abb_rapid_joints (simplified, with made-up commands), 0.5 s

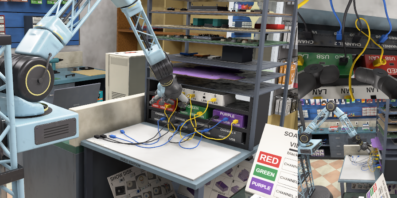R joints -11 41 -12 108 -51 -21 -39, 876 67 165, 66 19 -72, -20 98 8, 22, tips 0 -24 158, 30 124 157, 0 21 160, -30 124 157. Torso joints 629. Base. Camera -443 -998 579, 71 67 -23, 69 -72 3
MoveAbsJ [-10.8,41.4,-12.2,108.3,-51.3,-20.6,-39.1], v10, fine, tool0;
g_MoveTo 22.0;
Set_thumb [0.0,-24.1,158.4];
Set_index [30.3,124.1,157.4];
Set_middle [0.0,21.2,160.1];
Set_ring [-30.3,124.3,156.8];
Set_torso [628.7];
Set_base [0.0,0.0,0.0];

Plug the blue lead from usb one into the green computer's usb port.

MoveAbsJ [-14.9,34.3,-16.4,119.7,-46.0,-23.8,-44.5], v200, fine, tool0;
g_MoveTo 22.6;
Set_thumb [0.0,-24.0,157.7];
Set_index [30.3,123.5,157.8];
Set_middle [0.0,21.0,159.7];
Set_ring [-30.3,124.7,156.5];
Set_base [0.1,0.0,0.0];
